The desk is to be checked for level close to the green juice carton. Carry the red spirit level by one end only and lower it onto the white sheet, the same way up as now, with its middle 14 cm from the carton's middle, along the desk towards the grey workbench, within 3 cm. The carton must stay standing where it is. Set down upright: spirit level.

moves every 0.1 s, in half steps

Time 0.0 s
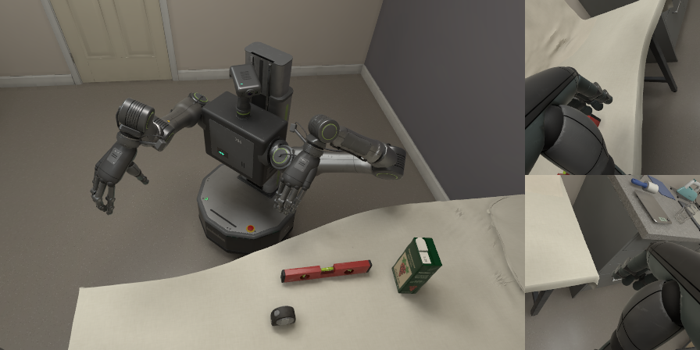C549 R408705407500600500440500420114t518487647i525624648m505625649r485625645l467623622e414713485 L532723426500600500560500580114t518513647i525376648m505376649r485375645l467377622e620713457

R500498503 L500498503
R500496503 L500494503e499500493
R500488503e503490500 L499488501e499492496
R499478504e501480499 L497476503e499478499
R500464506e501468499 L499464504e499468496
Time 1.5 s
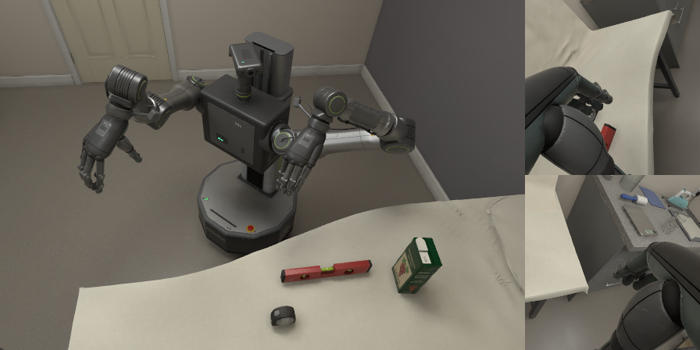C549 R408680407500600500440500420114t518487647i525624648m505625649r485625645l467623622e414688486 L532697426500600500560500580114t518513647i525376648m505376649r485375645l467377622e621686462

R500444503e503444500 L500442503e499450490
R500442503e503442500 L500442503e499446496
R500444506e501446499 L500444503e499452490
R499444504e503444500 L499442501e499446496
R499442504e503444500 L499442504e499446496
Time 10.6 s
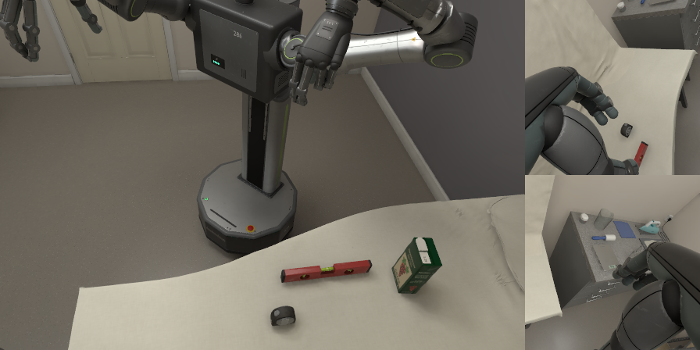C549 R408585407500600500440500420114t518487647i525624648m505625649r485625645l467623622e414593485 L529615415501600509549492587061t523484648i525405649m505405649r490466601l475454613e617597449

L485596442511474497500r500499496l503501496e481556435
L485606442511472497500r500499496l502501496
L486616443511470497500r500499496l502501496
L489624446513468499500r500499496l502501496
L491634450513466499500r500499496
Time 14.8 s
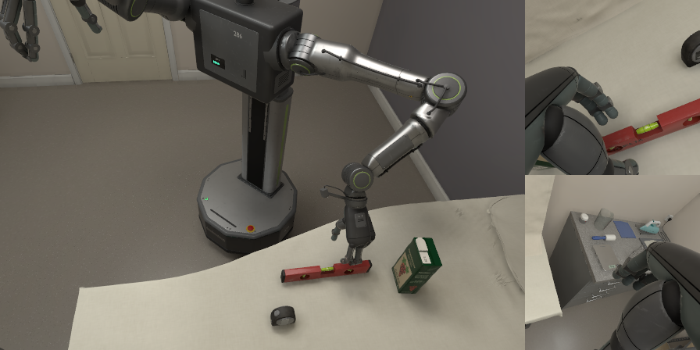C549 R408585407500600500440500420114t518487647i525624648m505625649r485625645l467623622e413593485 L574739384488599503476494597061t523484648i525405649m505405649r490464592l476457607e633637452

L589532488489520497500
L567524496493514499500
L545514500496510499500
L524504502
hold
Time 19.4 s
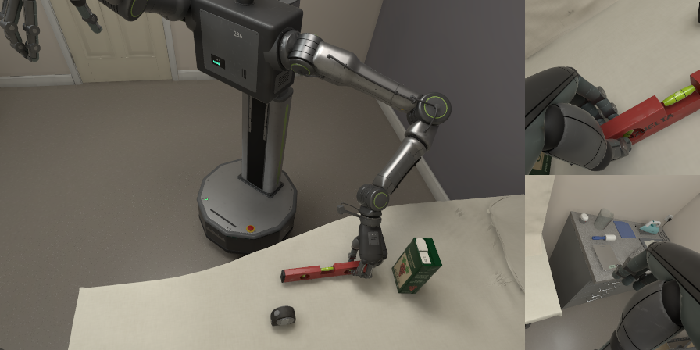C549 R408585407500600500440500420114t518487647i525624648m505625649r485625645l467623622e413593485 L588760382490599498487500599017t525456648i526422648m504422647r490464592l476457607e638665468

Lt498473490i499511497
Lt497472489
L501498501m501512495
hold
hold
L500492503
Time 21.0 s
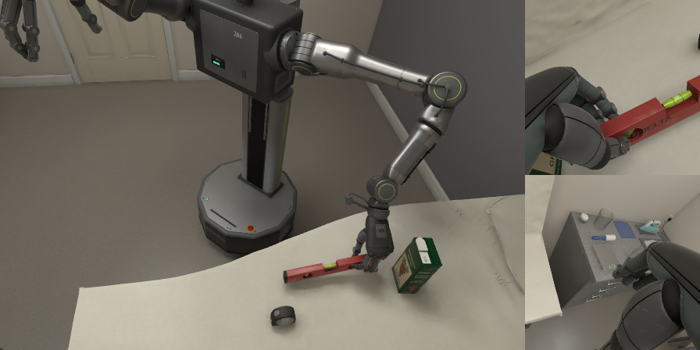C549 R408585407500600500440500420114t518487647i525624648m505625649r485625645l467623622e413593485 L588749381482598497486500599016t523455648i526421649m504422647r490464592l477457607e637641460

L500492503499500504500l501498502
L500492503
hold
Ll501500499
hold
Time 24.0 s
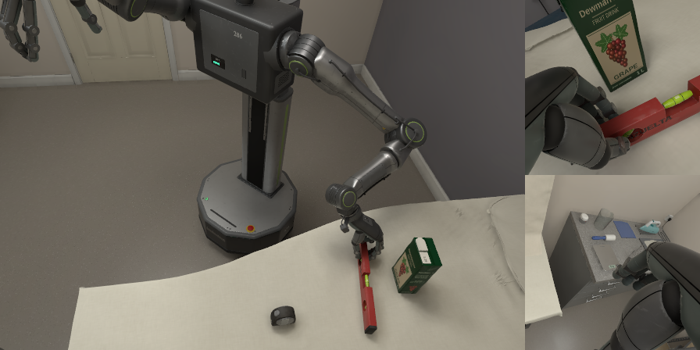C549 R408585407500600500440500420114t518487647i525624648m505625649r485625645l467623622e413593485 L596759391497597476401500513016t523455648i526421649m504422647r490464592l476457607e629690467

L500500503
Ll502500500
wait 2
Lt494514499i500491500m500492499
Lt494518501i499491500m501493498
Lt495521501
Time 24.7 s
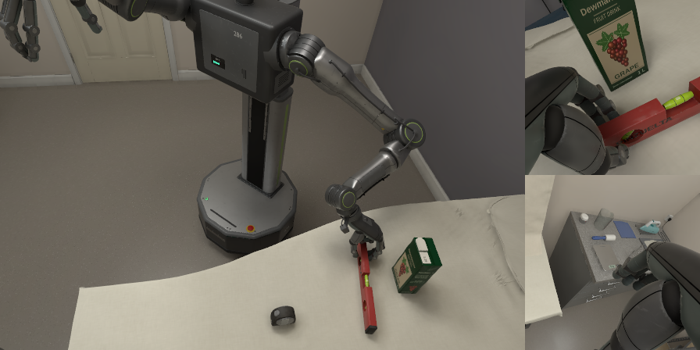C549 R408585407500600500440500420114t518487647i525624648m505625649r485625645l467623622e413593485 L596760391498597476401501512035t518467648i526413649m504416645r490464592l476457607e629691467

L500500503500500497500t496524500i499489500m500490500
Lt495518498i500489500m500487502
Lt496510499m500489503
Lt497502499i500497500
Lt499499500
Ll502499499
hold
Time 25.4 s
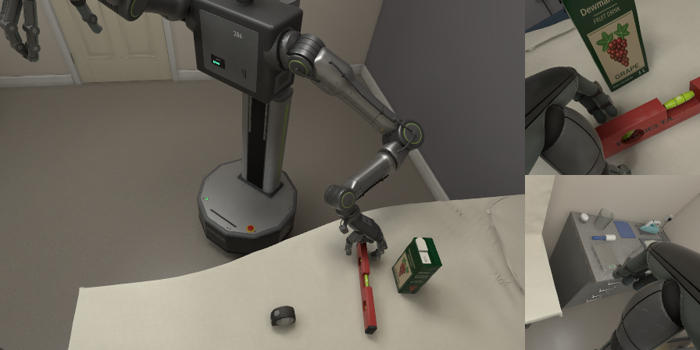C549 R408585407500600500440500420114t518487647i525624648m505625649r485625645l467623622e413593485 L596760391499597477401502512066t513486647i525402649m504402648r490464592l476457606e628693468

hold
L499490501l501499500
L499478501l501500501
L499456504500500500500
L498436510m500500501
L496416518l502500500
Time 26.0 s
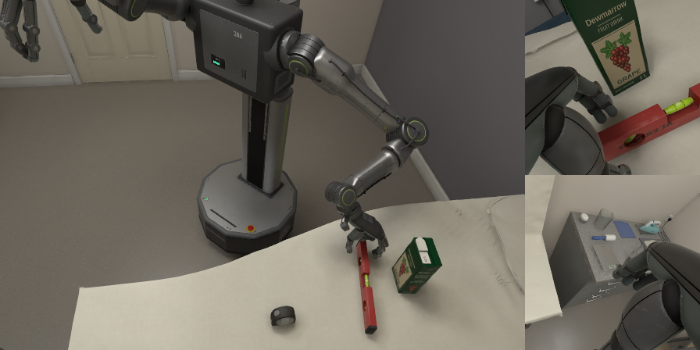C549 R408585407500600500440500420114t518487647i525624648m505625649r485625645l467623622e413593485 L596755392499597476401502512066t513486647i525403649m504402648r490464592l476457607e630687465

L493406527
L487402538
L483406548
L481418555
L481432558
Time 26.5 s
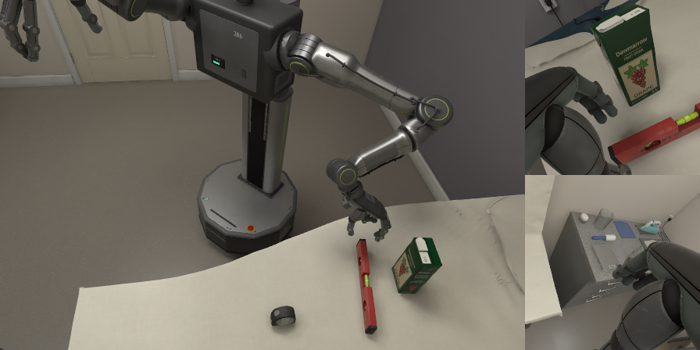C549 R408585407500600500440500420114t518487647i525624648m505625649r485625645l467623622e413593485 L593737399499597476401502512066t513486647i525403649m504402649r490464592l476457607e635658457

L485450548
L488466537
L494482523
hold
hold
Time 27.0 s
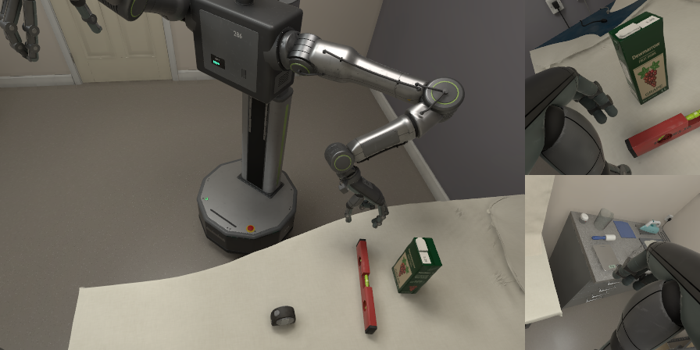C549 R408585407500600500440500420114t518487647i525624648m505625649r485625645l467623622e413593485 L591730405499597476401502512066t513486647i525403649m504402649r490464592l476457607e633643453

L500496503
hold
hold
hold
hold
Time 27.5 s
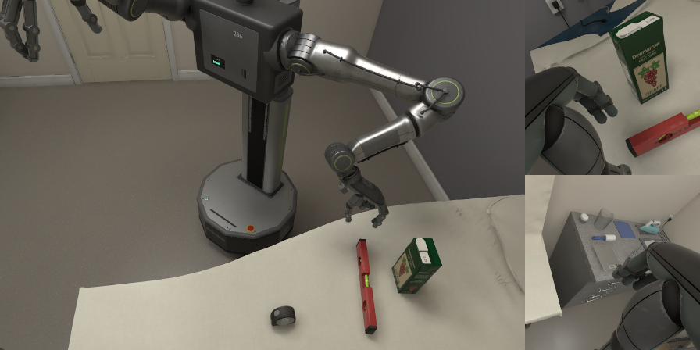C549 R408585407500600500440500420114t518487647i525624648m505625649r485625645l467623622e413593485 L591730405499597477401502512066t513486647i525403649m504402649r490464592l476457607e633643453

hold
hold
hold
hold
hold
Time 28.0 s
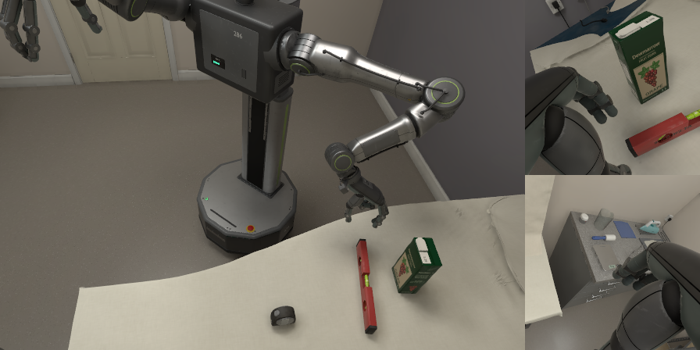C549 R408585407500600500440500420114t518487647i525624648m505625649r485625645l467623622e413593485 L591730405499597477401502512066t513486647i525403649m504402649r490464592l476457607e633643453

done
